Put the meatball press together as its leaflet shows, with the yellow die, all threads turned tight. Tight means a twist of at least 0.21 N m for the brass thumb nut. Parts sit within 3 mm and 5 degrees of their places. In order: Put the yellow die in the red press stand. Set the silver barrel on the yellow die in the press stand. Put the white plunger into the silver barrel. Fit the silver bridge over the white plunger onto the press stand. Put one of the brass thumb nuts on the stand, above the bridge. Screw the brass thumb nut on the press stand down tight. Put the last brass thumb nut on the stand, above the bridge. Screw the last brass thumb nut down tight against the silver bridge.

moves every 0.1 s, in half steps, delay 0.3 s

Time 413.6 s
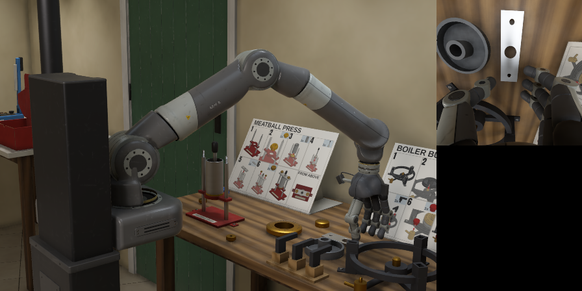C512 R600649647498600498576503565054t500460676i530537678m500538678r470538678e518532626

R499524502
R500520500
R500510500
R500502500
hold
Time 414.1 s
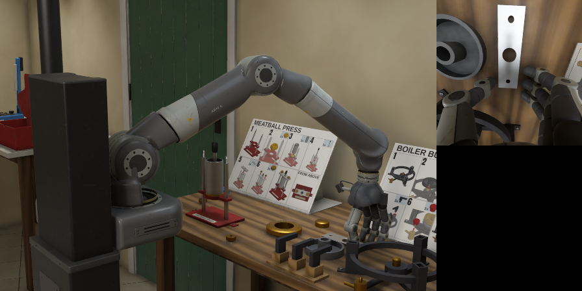C512 R600656647498600498576503565055t500460676i530537678m500538678r470538678e520535626

hold
Rt500505500i500496500m500495500r500495500
hold
Rt500505500i500496500m500495500r500495500
Rt500505500i500496500m500495500r500495500
Rt500505500i500496500m500495500r500495500
Rt500505500i500496500m500495500r500495500
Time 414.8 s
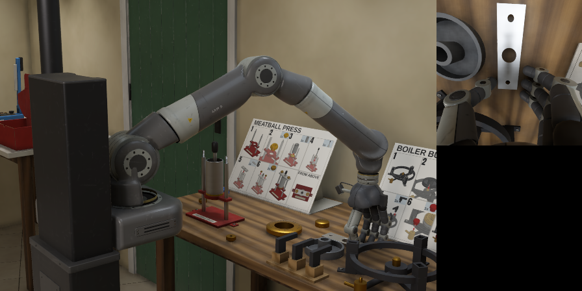C512 R600656647498600498576502565047t500463676i530534678m500534678r470534678e520535626

Rt500505500i500496500m500495500r500495500
Rt500499500i500496501m500499500r500495500
Rt500499500i500501501r500495500
Ri500501500r500495500
Rr500495500
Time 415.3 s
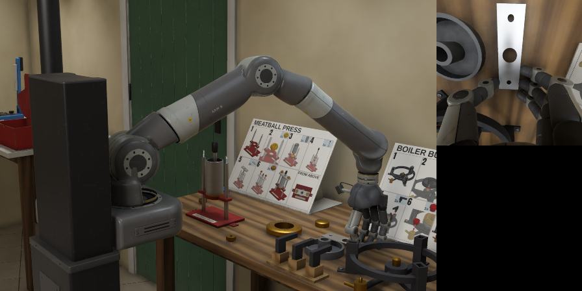C512 R600656647498600498576502565039t500468676i530530678m500530679r470527678e520535626

Rr500495500
Rr500495500
Rr500495500
Rr500495500
Rr500495500
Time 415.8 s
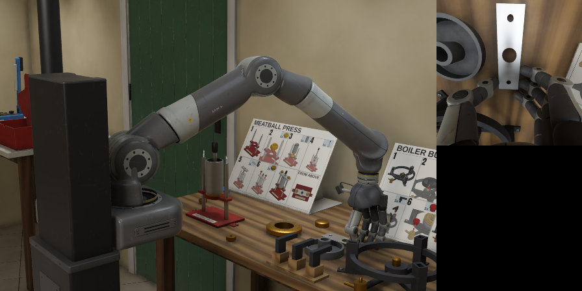C512 R600656647498600498576502565041t500466676i530530678m500530678r470520678e520535626

Rr500495500
Rr500495500
Rr500495500
Rr500494500
Rt500504499i500498499m500498499r500499499
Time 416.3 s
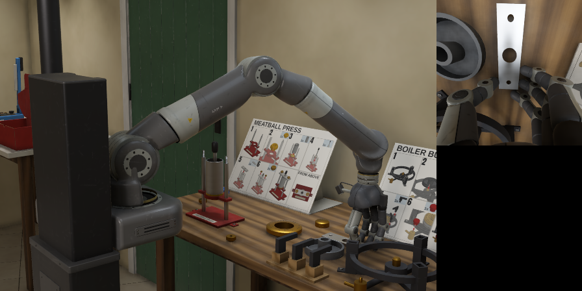C512 R600656647498600498576502565041t500466676i530530678m500530678r470513678e520535626

Rt500506498i500497499m500497499r500500499
R500502503500498500500
R500500507500496500500i500497500m500496500r500500499
R498500516500492500500
R498500528500488500500
